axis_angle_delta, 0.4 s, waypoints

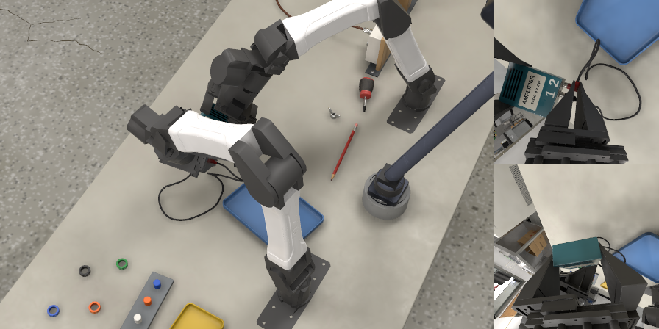R 387 66 126, 36 37 -86, -85 -24 -47, 70. L 346 159 88, 8 -53 -84, -14 83 -54, 8. Camera -255 997 1524, 30 -49 -82, -85 -52 0

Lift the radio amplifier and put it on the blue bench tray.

right position: 0.0 0.0 0.0; rotation: 0.91 0.16 -0.38 0.1; gripper: 5.9
left position: 0.0 0.0 0.0; rotation: 0.75 0.65 0.16 0.2; gripper: 2.3
